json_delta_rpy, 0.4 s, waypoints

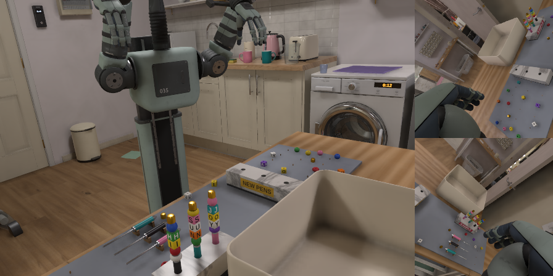R 501 -254 395, 0 0 -100, 100 0 0, 81, tips 13 -10 103, 18 89 104, 3 90 105, -11 90 102. L 447 139 363, 0 0 -100, -100 0 0, 81, tips 13 10 103, 18 -89 104, 3 -89 105, -11 -90 102. Base. Camera 1293 -433 410, -85 41 -32, 46 89 -8

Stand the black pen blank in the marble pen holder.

{"right": {"position": {"x": -0.4, "y": 2.8, "z": 0.9}}, "left": {"position": {"x": -0.5, "y": 2.6, "z": -0.1}}, "base": {"forward": 4.4, "left": -12.9, "turn_left": 0.8}}
